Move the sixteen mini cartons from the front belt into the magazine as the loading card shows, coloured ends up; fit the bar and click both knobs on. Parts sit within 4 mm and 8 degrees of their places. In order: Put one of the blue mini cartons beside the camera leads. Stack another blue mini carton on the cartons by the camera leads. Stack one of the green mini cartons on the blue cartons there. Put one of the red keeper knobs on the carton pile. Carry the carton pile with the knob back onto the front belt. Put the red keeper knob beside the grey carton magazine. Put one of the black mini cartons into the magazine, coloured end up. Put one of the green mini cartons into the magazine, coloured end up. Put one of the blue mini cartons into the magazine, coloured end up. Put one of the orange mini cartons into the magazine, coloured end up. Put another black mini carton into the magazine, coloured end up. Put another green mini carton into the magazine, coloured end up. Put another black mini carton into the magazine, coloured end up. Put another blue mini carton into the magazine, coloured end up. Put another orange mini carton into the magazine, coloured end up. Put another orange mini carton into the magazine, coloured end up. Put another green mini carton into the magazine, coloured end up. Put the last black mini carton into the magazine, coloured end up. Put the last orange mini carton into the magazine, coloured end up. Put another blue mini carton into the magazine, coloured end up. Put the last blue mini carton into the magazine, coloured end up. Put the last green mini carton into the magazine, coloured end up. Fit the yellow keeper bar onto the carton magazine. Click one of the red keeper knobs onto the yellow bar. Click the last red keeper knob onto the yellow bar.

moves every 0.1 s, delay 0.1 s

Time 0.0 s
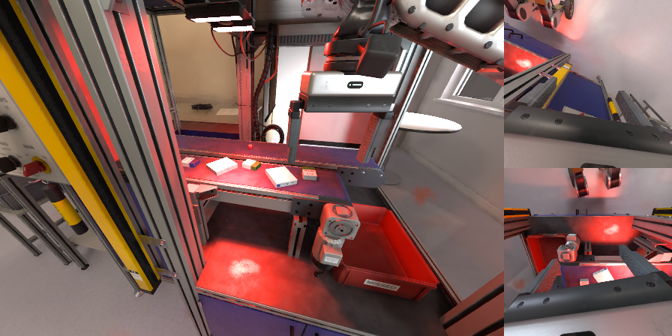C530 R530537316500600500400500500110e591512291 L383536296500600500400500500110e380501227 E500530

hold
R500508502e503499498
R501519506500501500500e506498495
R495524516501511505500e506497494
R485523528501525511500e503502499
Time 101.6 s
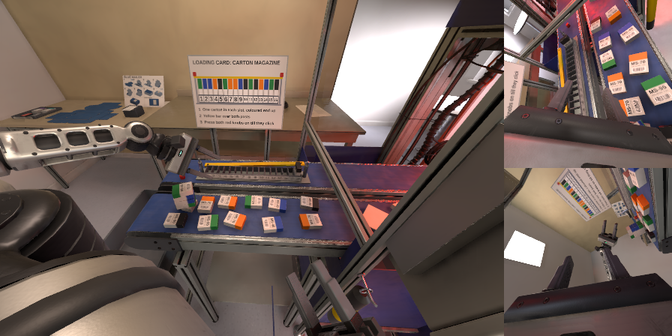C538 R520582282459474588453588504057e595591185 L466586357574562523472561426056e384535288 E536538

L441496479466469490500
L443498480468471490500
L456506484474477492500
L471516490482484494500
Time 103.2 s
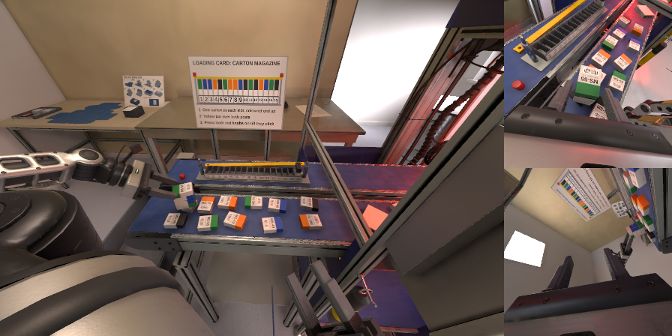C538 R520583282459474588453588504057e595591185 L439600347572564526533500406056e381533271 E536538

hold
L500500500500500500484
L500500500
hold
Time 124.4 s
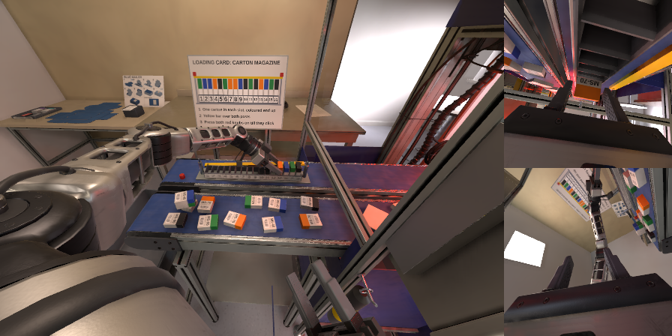C538 R520582282459474588453588504057e594591185 L527609387576564496505500600056e440553336 E536538

L489475499499499501500e486482500
L476471494494493508500
L463475486487485517500
L453484478482478524500
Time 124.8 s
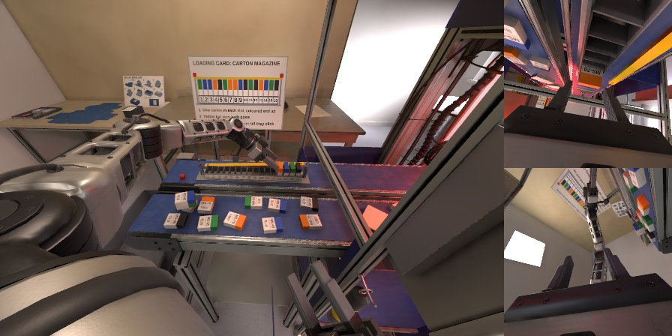C538 R520583282459474588453588504057e594591185 L522601386573568497501504600056e434547336 E536538

L447495472479473528500
L443501468478471529500
L441502466479470528500
L439502464481471526500e475490485
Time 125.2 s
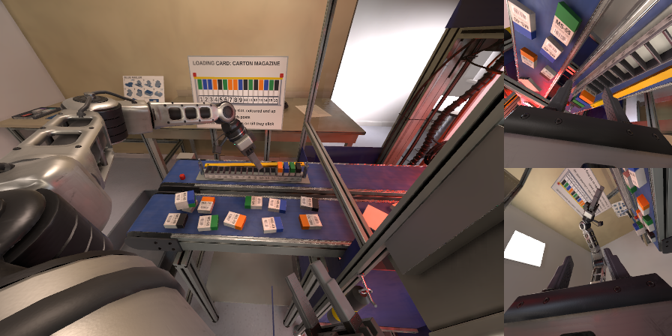C538 R520583282459474588453588504057e594591185 L500597375545589496460524589056e421536332 E536538

L440502463482472523517
L441502463483473520500
L441503463485474519500
L442503463487475517500
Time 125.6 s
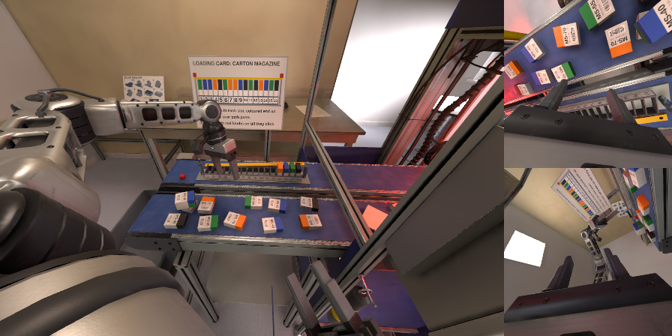C538 R520583282459474588453588504057e594591185 L475598360518597485421523557073e410534324 E536538

L443503463488475516500
L444504463490476514500
L446505464491477513500e472513463
L456513470493482510500e480513468
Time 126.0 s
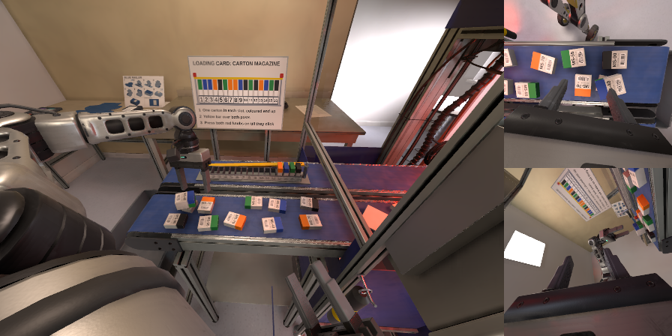C538 R520583282459474588453588504057e594591185 L452600344504596472403510521073e397538311 E536538

L471523479495488507500
L485523488498494504500
L494517494
L499509499
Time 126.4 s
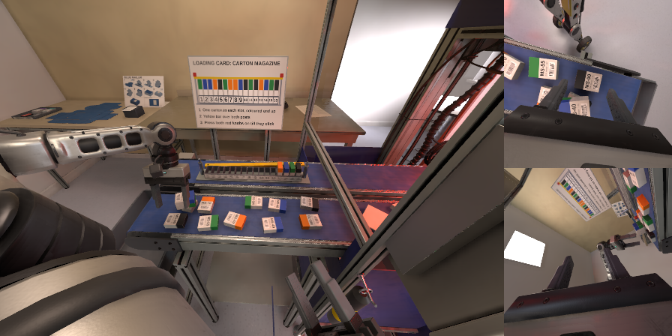C538 R520583282459474588453588504057e594591185 L438607335500594466400500501073e390541301 E536538

hold
hold
hold
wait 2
L500499500
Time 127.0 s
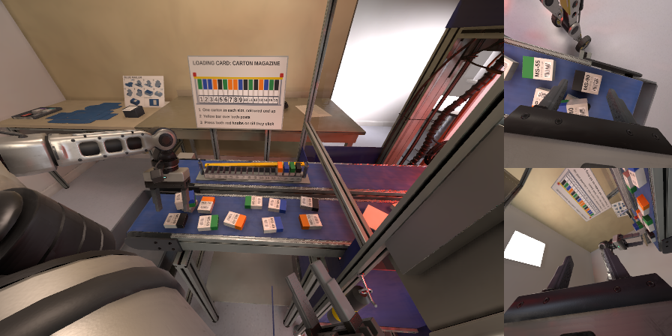C538 R520583282459474588453588504057e594591185 L438609334499594466400500501073e390541302 E536538

hold
hold
hold
L500508499
L500515497
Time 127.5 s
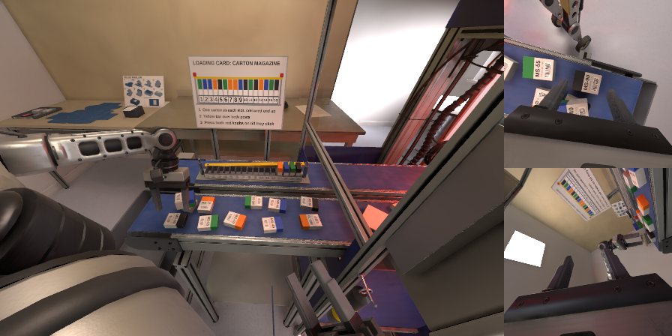C538 R520583282459474588453588504057e594591185 L438609334499594466400500501073e390541302 E536538

L500520495
L500520495
L500518496
L500514497
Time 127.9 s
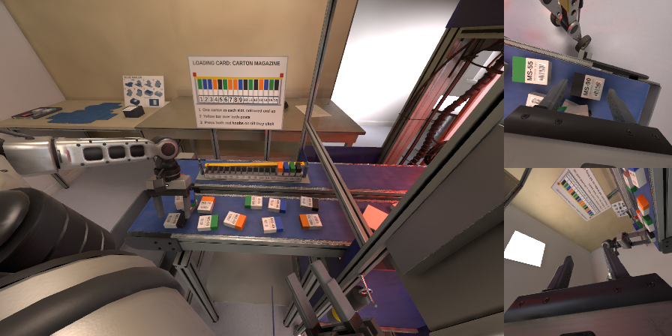C538 R520582282459474588453588504057e594591185 L438616333499594466400500501073e391541303 E536538

L500508498
L500503499
hold
L500500500500500500481
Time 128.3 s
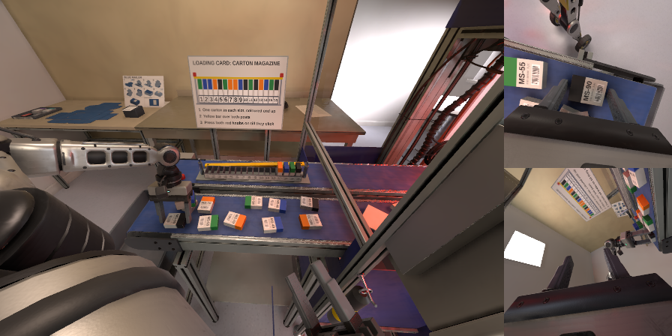C538 R520583282459474588453588504057e594591185 L438620332499594466400500501073e391540304 E536538

hold
hold
L500500500500500500492
hold
hold
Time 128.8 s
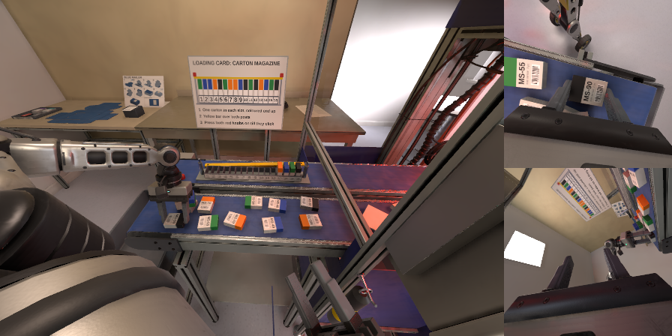C538 R520583282459474588453588504057e594591185 L438620332499594466400500501059e391540304 E536538

L500487500500500500504
L500473500
L498460500499502500500
L492456501499508500500e495504490
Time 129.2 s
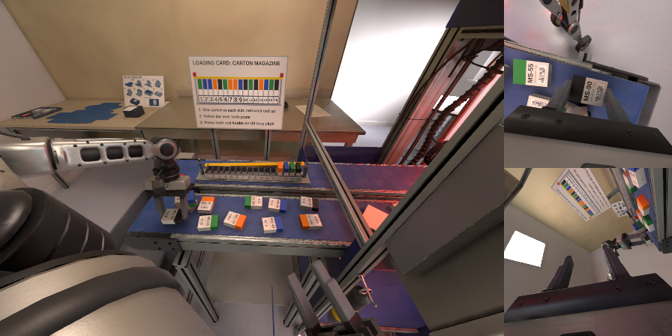C538 R520583282459474588453588504057e594591185 L438613332499594466400500501059e390541302 E536538

L475472505500525500500e495504490
L459495509500539500500e496503491
L462515508499534500500e498501495
L475526506499521501500
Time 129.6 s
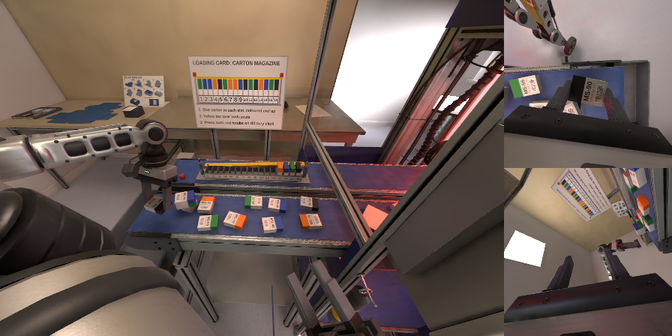C538 R520582282459474588453588504057e594591185 L426604334487594469408501539059e388542297 E536538

L488529503500510501500
L496525501
L500517500
L501509500
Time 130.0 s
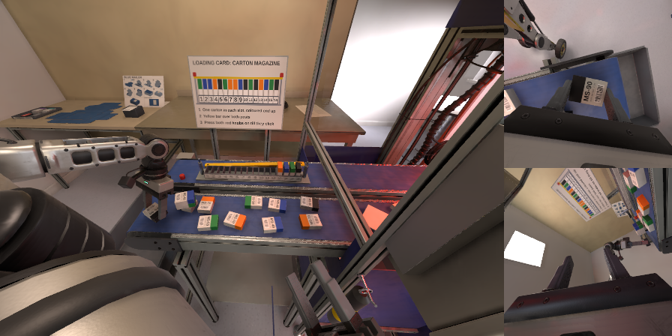C538 R520582282459474588453588504057e594591185 L422615335483594470414500550059e388541298 E536538

hold
L500501500
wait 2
L500507500
L500512500
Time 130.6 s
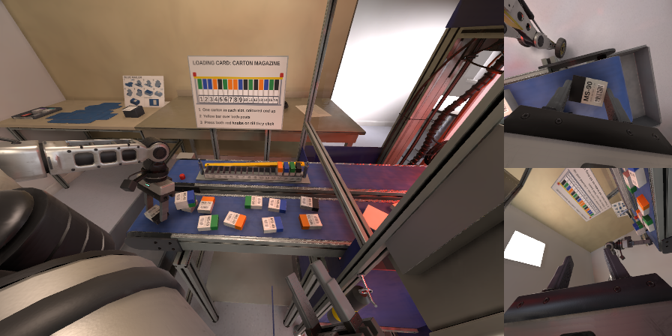C538 R520582282459474588453588504057e594591185 L422617335483594470414500550059e389541299 E536538

L500510500
hold
hold
hold
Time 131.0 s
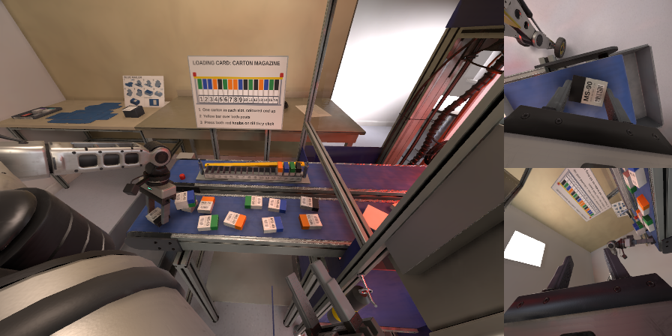C538 R520582282459474588453588504057e594591185 L422620335483594470414500550059e389541300 E536538

L500500500500500500515
hold
hold
hold
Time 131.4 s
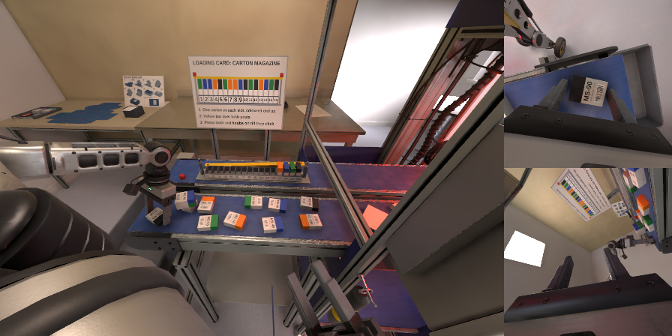C538 R520582282459474588453588504057e594591185 L422620335483594470414500550074e389541300 E536538

L500498500
L501486502
L502472503500502500500
L504463502501510500500
L506463500501521501500e498504495
